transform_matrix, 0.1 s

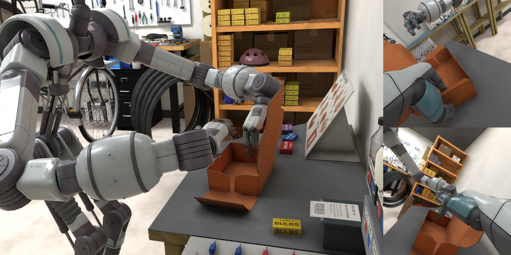R 670 -199 163, -8 58 -81, 13 81 57, 17, tips 88 108 107, 41 141 146, 8 150 155. L 701 124 50, 0 -4 -100, 4 100 -4, 6, tips 23 -41 151, 25 -78 154, 9 -57 82. Base. Camera 992 -1143 591, -36 87 -32, 93 36 -6
right matrix: -0.989 0.131 -0.075 0.670 0.063 0.810 0.583 -0.199 0.137 0.571 -0.809 0.163; gripper: 0.017; thumb: 0.088 0.108 0.107; index: 0.041 0.141 0.146; middle: 0.008 0.150 0.155
left matrix: -0.999 0.040 -0.003 0.701 0.040 0.998 -0.045 0.124 0.001 -0.045 -0.999 0.050; gripper: 0.006; thumb: 0.023 -0.041 0.151; index: 0.025 -0.078 0.154; middle: 0.009 -0.057 0.082
base: 0.000 0.000 0.000

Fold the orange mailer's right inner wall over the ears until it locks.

right matrix: -0.988 0.131 -0.076 0.670 0.063 0.810 0.583 -0.200 0.138 0.572 -0.809 0.162; index: 0.042 0.141 0.145
left matrix: -0.999 0.039 -0.003 0.701 0.039 0.998 -0.046 0.124 0.001 -0.046 -0.999 0.055; gripper: 0.007; thumb: 0.023 -0.039 0.151; index: 0.025 -0.079 0.154; middle: 0.008 -0.057 0.083
